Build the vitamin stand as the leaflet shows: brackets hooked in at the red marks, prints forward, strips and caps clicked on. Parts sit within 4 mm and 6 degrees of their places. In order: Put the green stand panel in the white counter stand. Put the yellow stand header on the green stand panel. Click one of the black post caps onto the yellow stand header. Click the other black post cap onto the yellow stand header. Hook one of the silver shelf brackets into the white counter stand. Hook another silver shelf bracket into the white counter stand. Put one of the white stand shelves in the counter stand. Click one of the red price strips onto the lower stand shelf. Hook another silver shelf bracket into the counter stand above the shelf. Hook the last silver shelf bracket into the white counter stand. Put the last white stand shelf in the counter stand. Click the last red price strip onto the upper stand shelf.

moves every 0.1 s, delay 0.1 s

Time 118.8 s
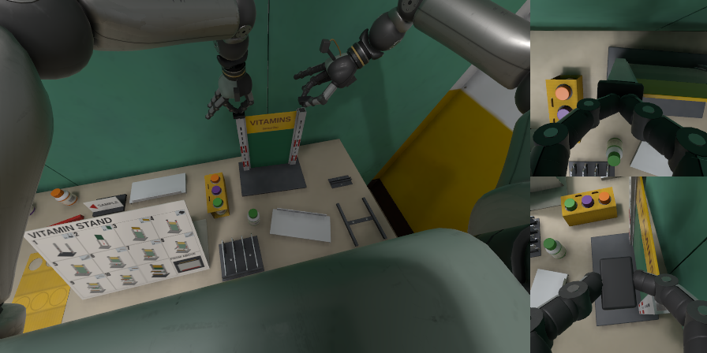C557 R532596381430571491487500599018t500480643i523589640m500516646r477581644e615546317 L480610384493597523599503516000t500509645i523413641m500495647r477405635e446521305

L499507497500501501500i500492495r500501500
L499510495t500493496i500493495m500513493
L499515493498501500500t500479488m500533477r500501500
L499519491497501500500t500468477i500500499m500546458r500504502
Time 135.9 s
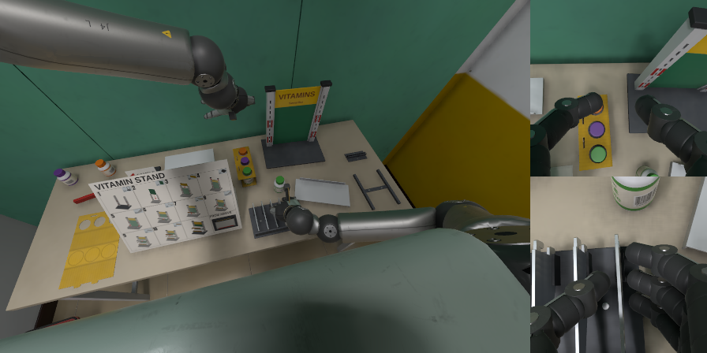C557 R516682332484581556597503524013t500484645i523514646m500514647r477515647e612609289 L480606384503571571599488508025t500522645i523398629m500480647r477398629e422516301

R500511498e496508492
hold
R499501498
hold
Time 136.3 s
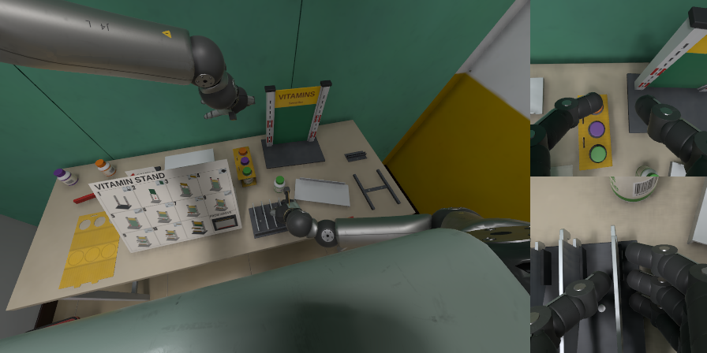C557 R516686332484581556597503523012t500485645i523514646m500514647r477515647e610612286 L480606385503571571599488508025t500522645i523398629m500480647r477398629e422516301

hold
Rt500503500i500497500m500496500r500496500
Rt500504500i500496500m500495500r500494500
Rm500495500r500494500
Rt500504501i500496501m500495500r500494500
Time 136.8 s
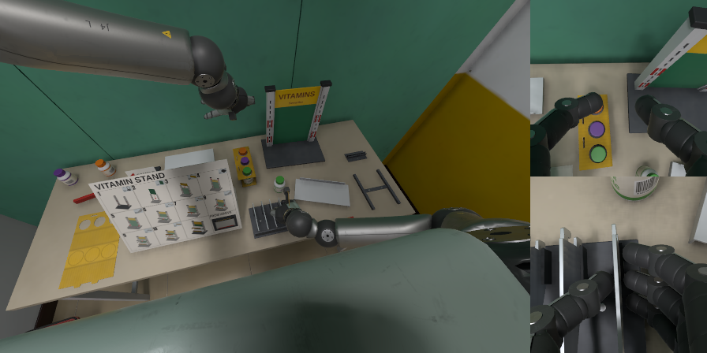C557 R516687332484581556597503524006t500488644i523512646m500511647r477511647e610612285 L480606385503571571599488508025t500522645i523398629m500480647r477398629e422516301

Rt500504501i500496501m500495500r500494500
Rt500504500i500495500m500495500
Rt500501499i500499499m500499499r500498499
Rt500515492i500492496m500492496r500491495
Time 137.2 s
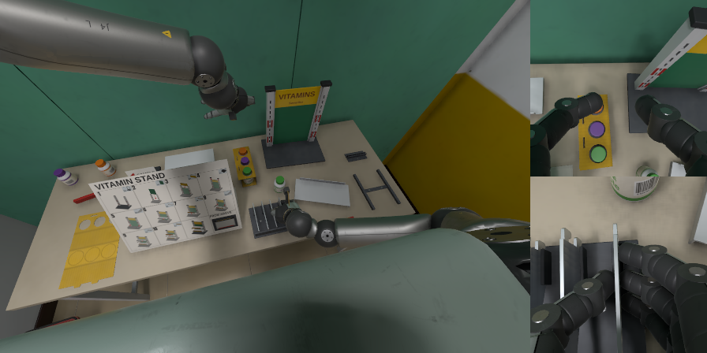C557 R516686332484581556597503523000t500490646i523508647m500507647r477507648e610612286 L480606385503571571599488508025t500522645i523398629m500480647r477398629e422516301

Rt500528482i500485492m500485492r500484491
Rt500536473i500480489m500480489r500479488
R498496498t500534475r500480489
R498490498i500481490e501503492
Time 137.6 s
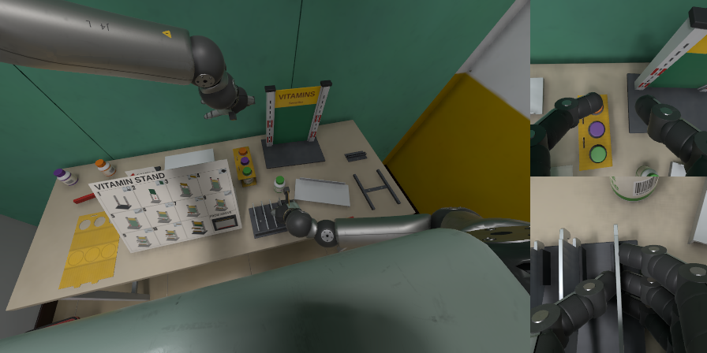C557 R516687332484581556597503523000t500492644i523507646m500506646r477505646e610612286 L480606384503571571599488508025t500522645i523398629m500480647r477398629e422516301

R498483498e503503490
R498477497
R498476498
R499480499
